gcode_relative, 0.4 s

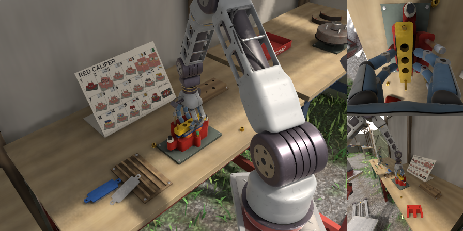R 402 -493 933, 1 0 -100, 67 -74 1, 37, tips 18 -26 146, 18 27 146, -18 26 146, -18 -26 146. Base. Camera 420 529 1752, 4 -79 -61, -100 -1 -5

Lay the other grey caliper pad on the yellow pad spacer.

G91 G1 X1.9 Y2.2 Z47.1 A0.0 B0.0 C0.5 S40.8
M100 (thumb) 0.0 -3.2 1.0
M100 (index) 0.0 2.1 0.7
M100 (middle) 0.0 2.0 -0.1
M100 (ring) 0.0 -3.2 0.8
